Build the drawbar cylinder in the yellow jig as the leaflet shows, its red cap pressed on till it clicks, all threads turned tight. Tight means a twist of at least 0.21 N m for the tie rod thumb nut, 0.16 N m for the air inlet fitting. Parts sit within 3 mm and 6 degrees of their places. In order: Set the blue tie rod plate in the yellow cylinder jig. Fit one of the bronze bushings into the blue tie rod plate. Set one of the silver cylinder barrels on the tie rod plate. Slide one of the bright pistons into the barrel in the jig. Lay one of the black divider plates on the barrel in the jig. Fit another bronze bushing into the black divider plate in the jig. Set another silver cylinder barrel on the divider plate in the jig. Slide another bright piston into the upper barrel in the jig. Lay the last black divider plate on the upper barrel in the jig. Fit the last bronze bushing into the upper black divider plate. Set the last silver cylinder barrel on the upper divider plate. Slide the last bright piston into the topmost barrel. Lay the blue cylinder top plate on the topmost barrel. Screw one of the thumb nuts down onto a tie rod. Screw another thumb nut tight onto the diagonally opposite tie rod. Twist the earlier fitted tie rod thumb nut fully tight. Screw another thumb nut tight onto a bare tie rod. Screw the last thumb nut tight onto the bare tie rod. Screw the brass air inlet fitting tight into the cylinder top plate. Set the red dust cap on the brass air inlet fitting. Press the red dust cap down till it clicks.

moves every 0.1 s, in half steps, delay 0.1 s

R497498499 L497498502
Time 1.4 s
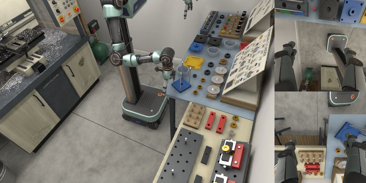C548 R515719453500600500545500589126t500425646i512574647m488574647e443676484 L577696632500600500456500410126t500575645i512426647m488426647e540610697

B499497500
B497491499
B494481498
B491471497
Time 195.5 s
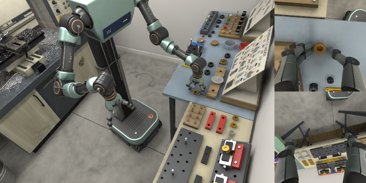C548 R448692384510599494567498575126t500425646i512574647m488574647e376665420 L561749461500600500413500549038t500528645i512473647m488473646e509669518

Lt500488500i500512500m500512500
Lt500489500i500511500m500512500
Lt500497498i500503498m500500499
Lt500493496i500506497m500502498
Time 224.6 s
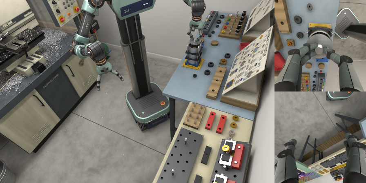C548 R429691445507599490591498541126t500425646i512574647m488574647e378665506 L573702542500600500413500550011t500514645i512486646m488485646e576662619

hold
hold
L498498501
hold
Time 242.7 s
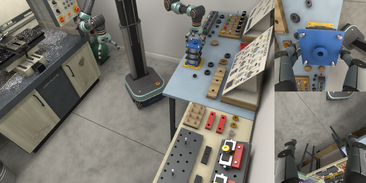C548 R421692521507599490591498541126t500425646i512574647m488574647e370665583 L574710542500600500413500549098t500558646i512443647m488443647e542663614

L501494502t500507500i500494500m500495500
L500486504t500505500i500495500
L500478504t500502500i500499500m500498500
L500466504
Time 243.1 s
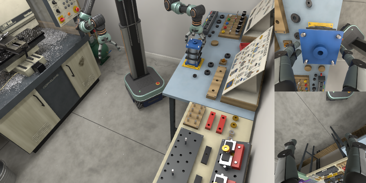C548 R421692521507599490591498541126t500425646i512574647m488574647e370665583 L574708542500600500413500549108t500564646i512438647m488438647e542663614

L499454503t500499500
L501456502
L501470502
L500484504
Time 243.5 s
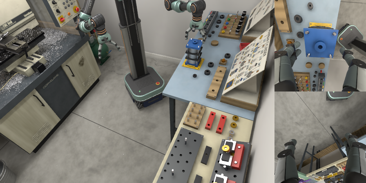C548 R421692521507599490591498541126t500425646i512574647m488574647e370665583 L574700542500600500413500549107t500563646i512439647m488438647e543661613

hold
hold
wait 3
L501500502
hold
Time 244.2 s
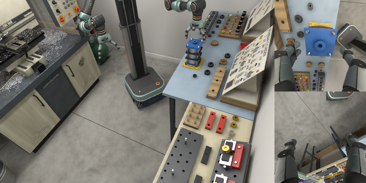C548 R421692521507599490591498541126t500425646i512574647m488574647e370665583 L574699542500600500413500549107t500563646i512439647m488438647e543661613

hold
hold
L505490509500498500500t500492500i500506500m500507500
L511482519498494501500t500488500i500510500m500510500
L526486543493486497500i500510499m500510499
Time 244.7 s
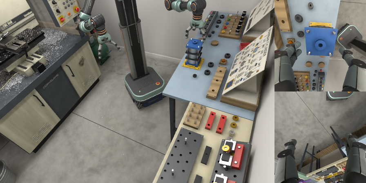C548 R421692521507599491591498541126t500425646i512574647m488574647e370665583 L576697544500600499412501547091t500554646i512446647m488446647e544662613

L539494565488478496500t500493499i500510499m500510499
L551504586489472497500t500496500i500511500m500511500
L560510592493468500500t500496500i500512500m500512500
L559524591501468502500t500494500i500512500m500512500
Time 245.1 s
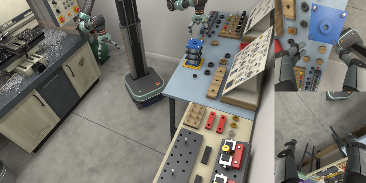C548 R421691521507599490591498541126t500425646i512574647m488574647e369665583 L587699561504600493404505527072t500548646i512459647m488459647e552670630

L558536584508470505500t500492500i500512500m500512500
L557544583510470505500t500492500i500512500m500512500
L555548584509470507500t500491500i500505500m500505500
L552550583505472504500t500488500i500505500m500505500
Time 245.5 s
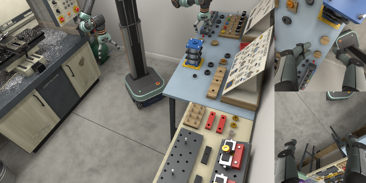C548 R421692521507599491591498541126t500425646i512574647m488574647e370665583 L599709579500600500400500505051t500538646i512470647m488470647e562671646

L553550585501472502500t500492500i500501500m500501500
L553550585500472500500t500493499i500509499m500508499
L553550585500470500500t500497500i500502500m500502500
L552550583499470498500t500491499i500506499m500506499
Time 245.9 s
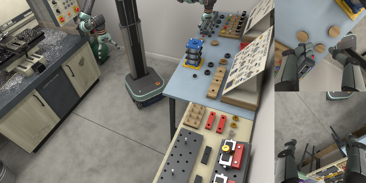C548 R421691521507599490591498541126t500425646i512574647m488574647e370665583 L610720597500600500401500484037t500529645i512475646m488474646e570668664

L552550583499470498500t500498500i500498500m500498500
L552550583500472500500
L552548583500472500500
L548544576500474500500
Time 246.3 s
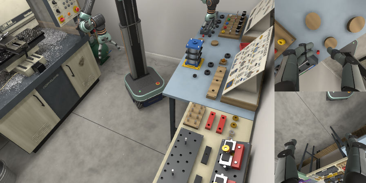C548 R421691521507599490591498541126t500425646i512574647m488574647e370665583 L621731614500600500407500463037t500528645i512474646m488473646e575663678

L544542569500476500500
L529536548499482498500
L514528527499490498500
L503516510
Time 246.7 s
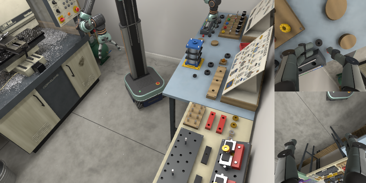C548 R421691521507599490591498541126t500425646i512574647m488574647e370665583 L627738623500600500412500453037t500528645i512474646m488473646e577660682

L499504503
hold
hold
hold
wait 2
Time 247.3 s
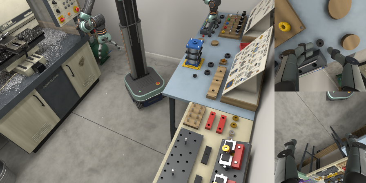C548 R421691521507599490591498541126t500425646i512574647m488574647e370665583 L627739623500600500412500453037t500528645i512474646m488473646e576660682

hold
hold
L497498499
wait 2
L498496501
hold
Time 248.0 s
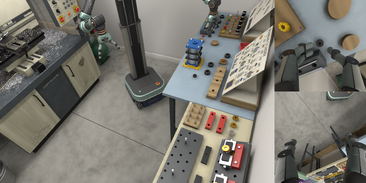C548 R421691521507599490591498541126t500425646i512574647m488574647e370665583 L627739622500600500412500453037t500528645i512474646m488473646e576661682

L498500501
L497514502
L497528502
L497542502
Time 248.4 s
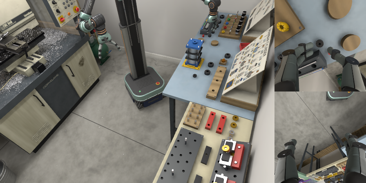C548 R421691521507599490591498541126t500425646i512574647m488574647e370665583 L626743622500600500412500453037t500528645i512474646m488473646e575662680

L498550504
L498540501
L498526501502500499500
L497512502
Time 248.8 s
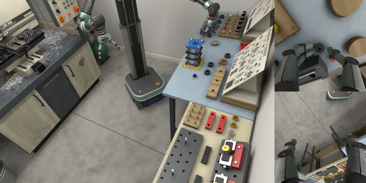C548 R421691521507599490591498541126t500425646i512574647m488574647e370665583 L626751623500600500412500453037t500528645i512474646m488473646e573666675

hold
hold
hold
Lt500497500i500504500m500503500
Lt500496500m500504500
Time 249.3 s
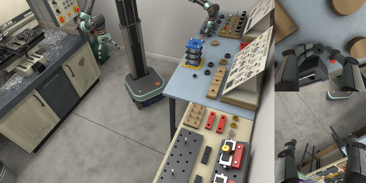C548 R421691521507599490591498541126t500425646i512574647m488574647e370665583 L626751623500600500412500453034t500526645i512475646m488474646e572666675

Li500504500
Lt500496500i500504500m500504500
Lt500496500i500504500m500504500
Lt500496500i500504500m500504500
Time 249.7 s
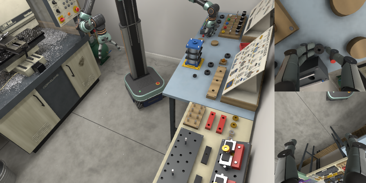C548 R421691521507599490591498541126t500425646i512574647m488574647e370665583 L626751623500600500412500453026t500522645i512479646m488478646e572666675

Lt500496500i500504500m500504500
Lt500496500i500504500m500504500
Lt500501500i500499500m500504500
Lt500499500i500502500m500501500
Lt500494498i500505498m500503499
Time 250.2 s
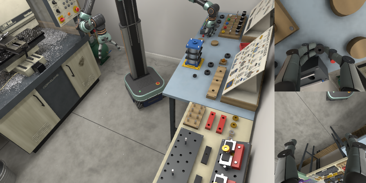C548 R421691521507599490591498541126t500425646i512574647m488574647e370665583 L626751623500600500412500453022t500520645i512481647m488482647e572666675

Lt500491497i500506498m500504498
L500496500t500492497
L500480500i500506499m500505499
L496462498m500505499
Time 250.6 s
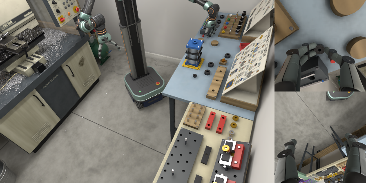C548 R421691521507599490591498541126t500425646i512574647m488574647e370665583 L626750622500600500412500453019t500518645i512482647m488482646e573665676

L487440482t500493498i500507498
L477424462t500492498m500506498
L467426441t500491497i500508497m500507498
L456434424t500490496m500508497
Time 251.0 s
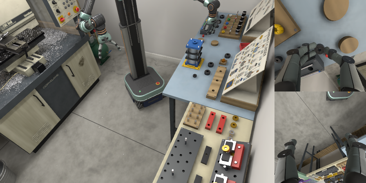C548 R421691521507599490591498541126t500425646i512574647m488574647e370665583 L622736615501600500412501453019t500518645i512482647m488482646e574664677

L452444419i500508497
L452444417
L451444415
L452446419
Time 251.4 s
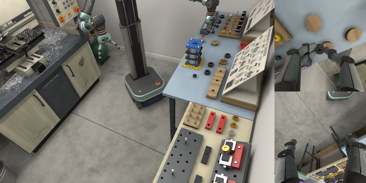C548 R421692521507599490591498541126t500425646i512574647m488574647e370665583 L614726599500600500412501453018t500518645i512482647m488482646e570668665

L452444419
L453444418
L452444417
L452444417
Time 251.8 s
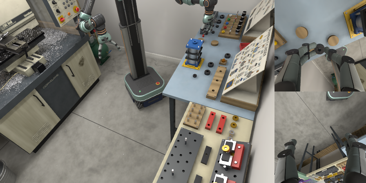C548 R421691521507599490591498541126t500425646i512574647m488574647e370665583 L602713579500600500412500453018t500518645i512482647m488482646e564670647

L451444418
L452444419
L454446420
L454448420
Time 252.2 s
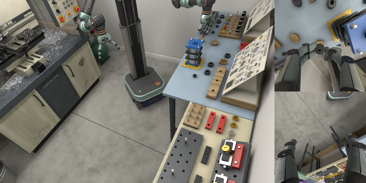C548 R421692521507599490591498541126t500425646i512574647m488574647e370665583 L594703563500600500412500453018t500518645i512482647m488482646e557666628

L459458431
L467472445497500499500
L481498469
L491516485
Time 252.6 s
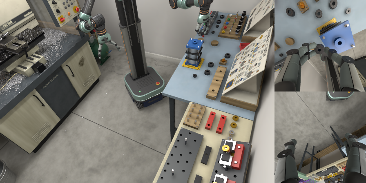C548 R421692521507599491591498541126t500425646i512574647m488574647e370665583 L586695549501600500412500453018t500518645i512482647m488482646e551661617

L497516499
hold
hold
hold
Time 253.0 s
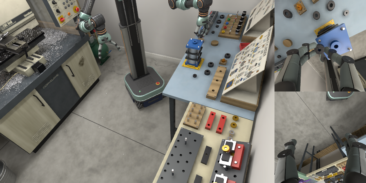C548 R421692521507599490591498541126t500425646i512574647m488574647e369665583 L585698548500600500412500453018t500518645i512482647m488482646e551661617

L501498502501500502500
hold
hold
hold
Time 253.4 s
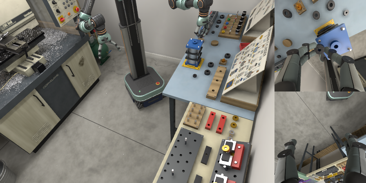C548 R421692521507599490591498541126t500425646i512574647m488574647e370665583 L585698548500600500412500453018t500518645i512482647m488482646e551661617

hold
hold
hold
L499498503
hold
L500498504
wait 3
L506506494
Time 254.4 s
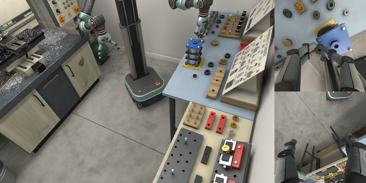C548 R421692521507599490591498541126t500425646i512574647m488574647e370665583 L585698548500600500412500453018t500518645i512482647m488482646e551661617

L510514485
L509516488
L504516495
L501514502499500498500
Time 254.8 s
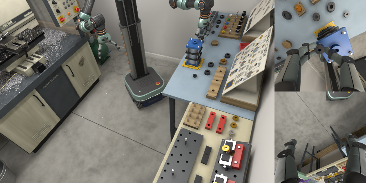C548 R421692521507599491591498541126t500425646i512574647m488574647e370665583 L587702545500600500412500453018t500518645i512482647m488482646e552659615

L499512503
hold
hold
hold
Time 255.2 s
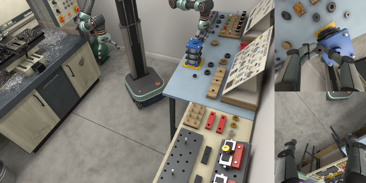C548 R420692521507599490591498541126t500425646i512574647m488574647e369665583 L587703545501600500412500453018t500518645i512483646m488483646e551659615

hold
L500500504500546500500
L500500504500592500500
L500500504500612500500
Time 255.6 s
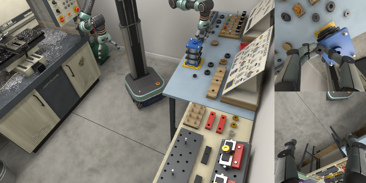C548 R421692521507599490591498541126t500425646i512574647m488574647e370665583 L587703545501600500403501474018t500518645i512483646m488483646e551660615

L501500506500612500500
L501500506501612502500
L501500506501614502500
L503500505500614500500
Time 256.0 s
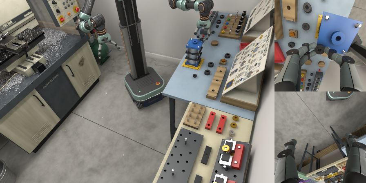C548 R421692521507599490591498541126t500425646i512574647m488574647e370665583 L587703546500600500415500553018t500518645i512483646m488483646e551660616

L503498505500612500500
L503498505500614500500
L502498503500614500500
L502498503500612500500
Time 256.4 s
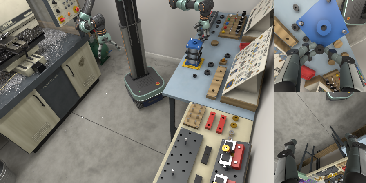C548 R421692521507599490591498541126t500425646i512574647m488574647e370665583 L587703546500600500481500598018t500518645i512482646m488483646e552660616

L502498503500614500500
L502498503500616500500
L502498503500612500500
L502498503500610500500
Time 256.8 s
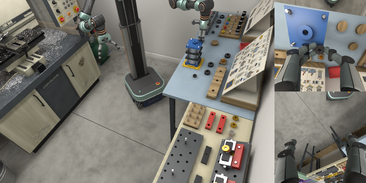C548 R421692521507599490591498541126t500425646i512574647m488574647e369665583 L588703546500600500567500574018t500518645i512482646m488482646e552660616

L501500502500614500500
L501500502500612500500
L501498502500612500500
L501498502500612500500
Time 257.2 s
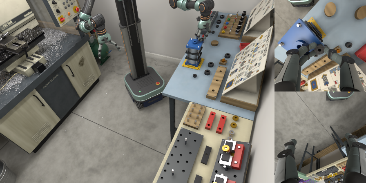C548 R421692521507599490591498541126t500425646i512574647m488574647e369665583 L588703545500600500600500501018t500518645i512482646m488482646e552659615

L501498502500614500500
L499498503500614500500
L499498503499606498500
L499498503499566498500
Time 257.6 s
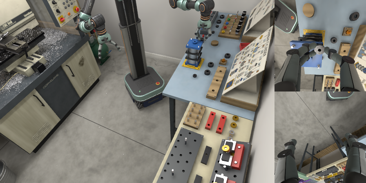C548 R421692521507599491591498541126t500425646i512574647m488574647e369665583 L588703545500600500575500434019t500518645i512483646m488483646e552659615

L500498504500524500500
hold
hold
Lt500493498i500506499m500505499
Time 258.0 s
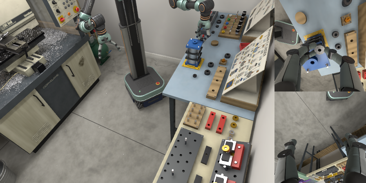C548 R421692521507599490591498541126t500425646i512574647m488574647e369665583 L588703545500600500561500421019t500519645i512482646m488482646e552659615

Lt500498499i500502499m500502499
Lt500501500i500499500m500499500
Lt500502500i500498500m500498500
L501500502t500502500i500497500m500497500
hold
L501498502500492500500
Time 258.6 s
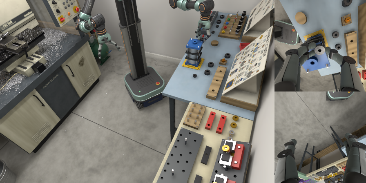C548 R421692521507599490591498541126t500425646i512574647m488574647e369665583 L588704545500600500561500421025t500522645i512480646m488479646e552659615

L499498503500454500500
L500498504500412500500i500499500
L500498504500390500500
L500496504499386498500
